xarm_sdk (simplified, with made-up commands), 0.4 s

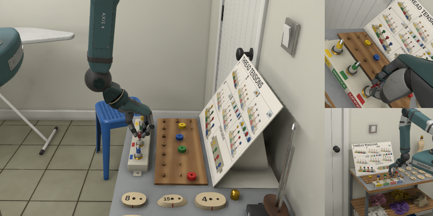R 469 13 73, 0 0 -100, 100 -1 0, 6, tips 15 37 124, 22 57 126, 4 58 125. Camera 329 -836 615, 22 86 -46, 97 -25 0
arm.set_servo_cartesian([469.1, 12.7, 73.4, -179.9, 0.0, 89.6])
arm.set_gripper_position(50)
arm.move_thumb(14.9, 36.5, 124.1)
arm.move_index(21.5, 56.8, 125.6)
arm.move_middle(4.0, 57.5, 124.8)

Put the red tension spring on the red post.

arm.set_servo_cartesian([468.7, 12.7, 62.0, -179.9, -0.2, 89.7])
arm.set_gripper_position(0)
arm.move_thumb(15.9, 41.2, 122.9)
arm.move_index(20.5, 51.9, 123.5)
arm.move_middle(4.0, 56.9, 124.5)
